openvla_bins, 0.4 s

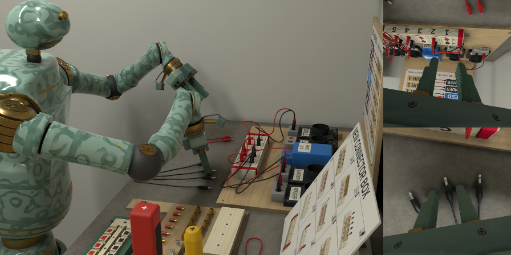R 45 119 1435, 29 89 35, 9 33 -94, 28. L 35 -106 1600, 71 70 -9, 48 -38 79, 28. Base. Camera 625, -3 -94 -34

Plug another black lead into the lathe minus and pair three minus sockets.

123 103 119 128 128 126 66 123 140 125 213 182 114 65 128 128 128
